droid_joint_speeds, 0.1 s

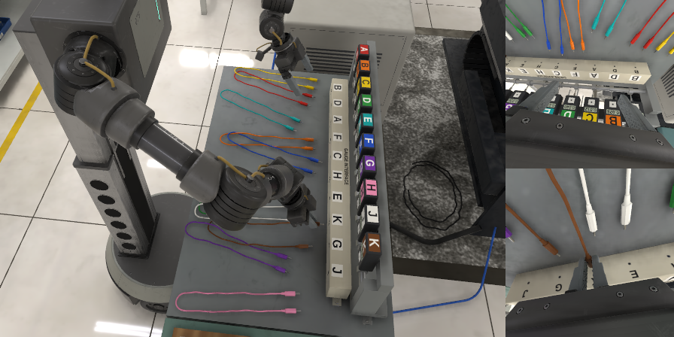R joints 71 28 -117 87 -34 -39 139, 586 -223 43, 49 -1 -87, 1 100 0, 11. L joints 91 33 -114 122 -57 -42 156, 527 177 226, 53 -14 -84, 25 97 0, 110. Torso joints 929. Base. Camera 473 -879 1178, -6 59 -81, 99 11 1

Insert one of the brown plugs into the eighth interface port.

[0.00, 0.01, 0.00, 0.02, 0.00, -0.01, 0.00, 1.00, 0.01, -0.01, 0.00, 0.02, -0.02, -0.01, 0.03, 0.00, 0.000, 0.000, 0.000, 0.00]
